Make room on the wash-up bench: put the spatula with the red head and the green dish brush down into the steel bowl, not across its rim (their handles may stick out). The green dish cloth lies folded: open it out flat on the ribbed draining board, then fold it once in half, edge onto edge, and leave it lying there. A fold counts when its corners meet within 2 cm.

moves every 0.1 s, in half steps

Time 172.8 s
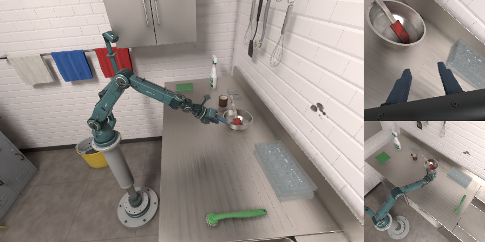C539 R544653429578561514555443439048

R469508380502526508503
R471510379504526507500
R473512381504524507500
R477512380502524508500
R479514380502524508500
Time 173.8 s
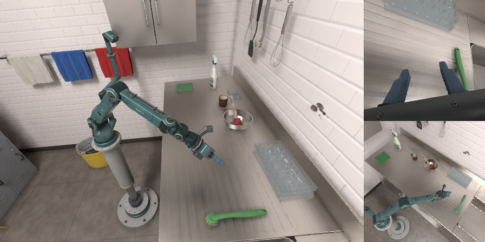C539 R531660366569570484530452418054

R479516380502522508500
R479516380501524506500
R479518380501524506500
R480516386501522506500
R481514392503520505500
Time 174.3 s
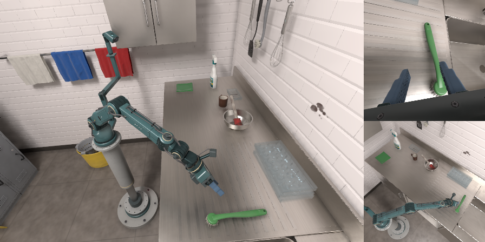C539 R526664336561575473517455412054

R486510411501516506500
R489508437501512504500
R495504466500508502500
hold
hold
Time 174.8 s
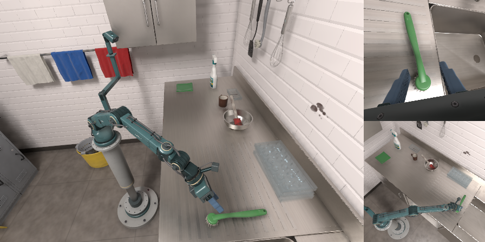C539 R524665325557576469511456411054

R500500500
hold
R502504500500500500496
R506520499
R509536496500500500490
R513550495
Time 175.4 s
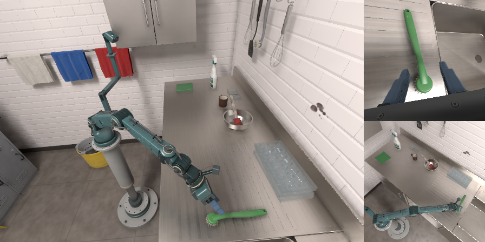C539 R525670324557577469511456411054

R517556494500498498487
R519552492
R518546490
R518536490
R519530492
